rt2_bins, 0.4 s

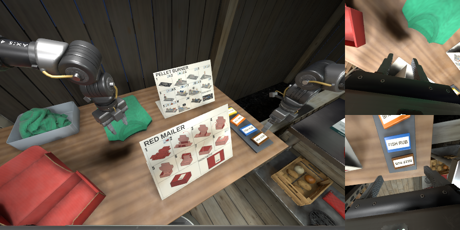R 531 -502 149, 0 0 -100, 51 -86 0, 110. L 458 225 230, 1 0 -100, 82 -57 1, 50. Base. Head 0 48. Camera 129 0 664, 67 0 -74, 0 -100 0

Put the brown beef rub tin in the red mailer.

0 128 127 88 128 128 128 0 128 128 128 128 128 128 139 128 128 128 128 128
